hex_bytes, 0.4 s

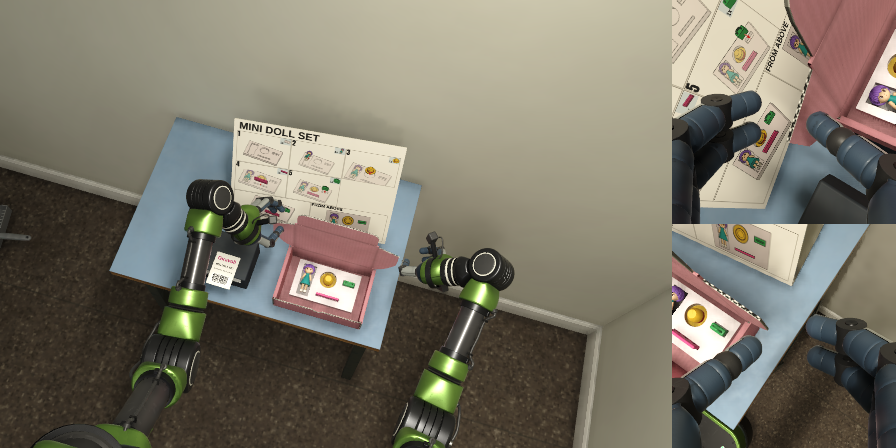R 279 1458 520, -23 83 50, 92 3 38, 30, tips 0 -24 146, 12 23 147, -12 23 146. L -44 1475 617, 56 71 42, 14 43 -89, 30, tips 0 24 146, 12 -23 147, -12 -23 146. Base. Camera 2477, 6 92 38, 100 -6 0

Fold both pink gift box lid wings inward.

89A7A89368BB7D2721C4180080080080080080080080080080979B86362769534CC41800800800800800800800800800800800800
